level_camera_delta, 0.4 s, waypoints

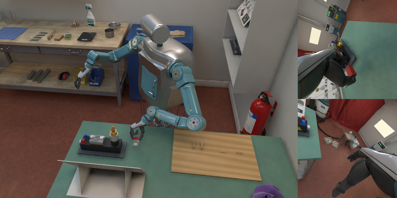R -478 1060 1457, 0 100 0, -84 0 -54, 96, tips 15 -12 123, 21 106 124, 4 106 125. L -97 1209 1069, -5 92 -39, 99 0 -13, 21, tips 15 -22 124, 14 -70 125, 7 -44 63. Base. Camera 1283, -1 64 77, 100 1 0

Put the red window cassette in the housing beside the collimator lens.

R500500500500500500500 L424475562499501500485t502474493i504524492m500500500
